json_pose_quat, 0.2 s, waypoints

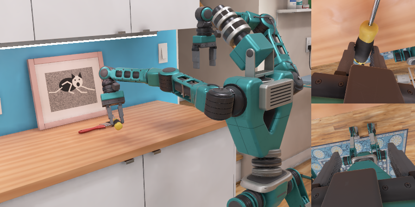R 343 -50 298, 0 0 -100, 0 -100 0, 94. L 547 275 81, -37 12 -92, -51 -85 9, 33. Camera -796 1299 523, 72 -66 -22, -69 -73 -3
{"right": {"position": [0.343, -0.050, 0.298], "rotation": [0.000, -1.000, 0.000, 0.000], "gripper": 0.094}, "left": {"position": [0.547, 0.275, 0.081], "rotation": [0.007, -0.942, 0.269, 0.199], "gripper": 0.033}}

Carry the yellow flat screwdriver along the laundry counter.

{"left": {"position": [0.533, 0.197, 0.066], "rotation": [-0.071, -0.958, 0.159, 0.227], "gripper": 0.000}}
